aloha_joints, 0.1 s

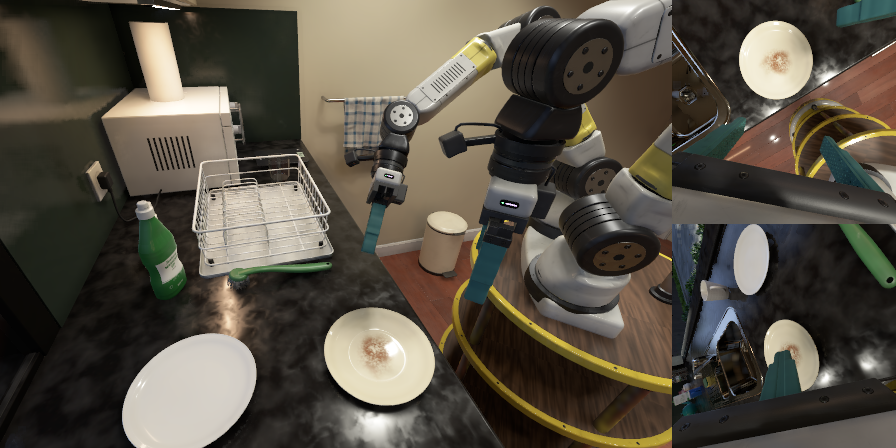R joints -27 38 20 94 30 35 -4, 477 369 155, -9 68 -73, 34 -66 -66, 0. L joints 16 -14 -25 117 -14 70 -37, 284 428 233, 0 0 -100, 0 -100 0, 110. Camera 318 832 523, 38 -75 -55, -89 -46 3
[0.287, -0.247, -0.435, 2.047, -0.237, 1.224, -0.645, 1.00, -0.479, 0.668, 0.344, 1.633, 0.526, 0.604, -0.062, 0.00]

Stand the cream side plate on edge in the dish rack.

[0.286, -0.248, -0.434, 2.047, -0.238, 1.224, -0.644, 1.00, -0.371, 0.694, 0.425, 1.688, 0.596, 0.604, -0.160, 0.33]
